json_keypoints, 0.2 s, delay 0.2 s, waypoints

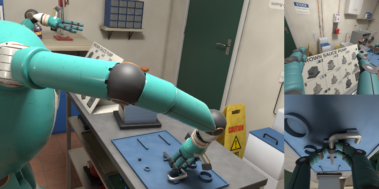R 499 -382 29, -5 41 -91, -99 -11 1, 18, tips 0 -18 146, 12 17 148, -12 17 147. L 301 429 350, 90 -39 -17, -40 -92 -1, 126, tips 0 75 145, 12 -74 147, -12 -74 147. Base. Camera 36 -1004 559, 40 85 -35, 92 -39 10
{"right": {"points": [505.7, -430.5, 138.1, 518.5, -379.8, 28.4, 480.5, -383.8, 28.8], "thumb": [0.0, -18.3, 145.8], "index": [11.5, 17.3, 147.6], "middle": [-11.5, 16.7, 147.0]}, "left": {"points": [193.1, 476.1, 370.6, 272.1, 362.0, 348.9, 330.8, 495.8, 350.9], "thumb": [0.0, 75.1, 145.5], "index": [11.5, -74.1, 146.5], "middle": [-11.5, -74.1, 146.5]}, "base": [0.0, 0.0, 0.000]}

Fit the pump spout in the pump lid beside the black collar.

{"right": {"points": [505.5, -430.6, 138.1, 509.5, -380.7, 28.5, 489.5, -382.9, 28.7], "thumb": [0.0, 2.7, 136.6], "index": [11.5, 0.5, 140.8], "middle": [-11.5, 1.5, 140.9]}, "left": {"points": [193.1, 476.4, 371.4, 272.2, 362.3, 349.6, 330.8, 496.1, 351.6]}, "base": [0.1, 0.2, 0.000]}
